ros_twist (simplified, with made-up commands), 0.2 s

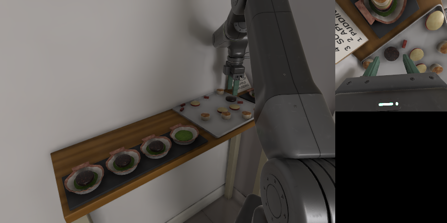R 400 -581 55, 0 0 -100, -64 77 0, 60. Base. Camera 104 265 443, 54 -68 -49, -80 -60 -6

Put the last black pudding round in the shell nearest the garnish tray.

twist: {linear: {x: 0.000, y: 0.000, z: -0.002}, angular: {x: 0.02, y: 0.01, z: 0.01}}
gripper: {position: 0.060}
cmd_vel: {linear: {x: 0.000, y: 0.000}, angular: {z: 0.00}}
